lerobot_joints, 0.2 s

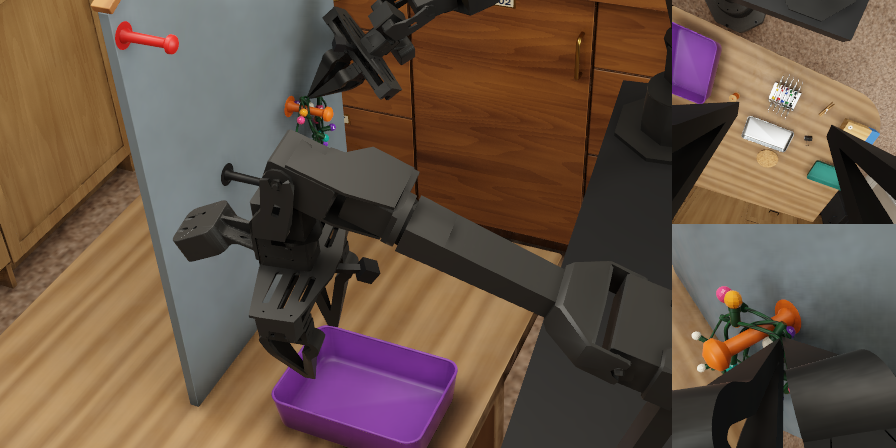R joints 36 17 85 -17 28 157, 557 -141 316, 70 34 -63, 71 -44 55, 1. L joints -1 -18 85 2 113 2, 302 469 455, -1 -3 -100, -5 100 -3, 66. Camera -32 1136 1177, 32 -72 -62, -93 -35 -8
{"right_j1.pos": 36.2, "right_j2.pos": 17.3, "right_j3.pos": 85.4, "right_j4.pos": -17.3, "right_j5.pos": 27.6, "right_j6.pos": 157.0, "right_grip.pos": 2, "left_j1.pos": -1.3, "left_j2.pos": -17.6, "left_j3.pos": 85.2, "left_j4.pos": 1.9, "left_j5.pos": 113.0, "left_j6.pos": 2.3, "left_grip.pos": 100}

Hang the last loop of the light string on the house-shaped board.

{"right_j1.pos": 36.2, "right_j2.pos": 17.2, "right_j3.pos": 85.4, "right_j4.pos": -17.3, "right_j5.pos": 27.6, "right_j6.pos": 157.0, "right_grip.pos": 0, "left_j1.pos": -1.3, "left_j2.pos": -17.6, "left_j3.pos": 85.2, "left_j4.pos": 1.9, "left_j5.pos": 113.0, "left_j6.pos": 2.3, "left_grip.pos": 100}
